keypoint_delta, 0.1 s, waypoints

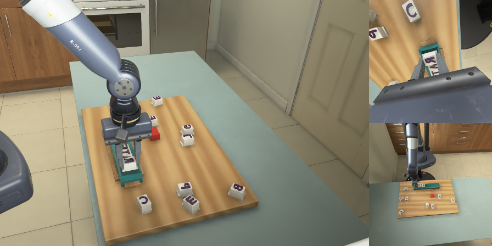R -115 537 625, 0 100 0, -94 0 -35, 31. Base. Camera 623, 3 56 83, 100 -5 0

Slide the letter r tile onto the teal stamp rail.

R500518500492499498509499504 B500500500
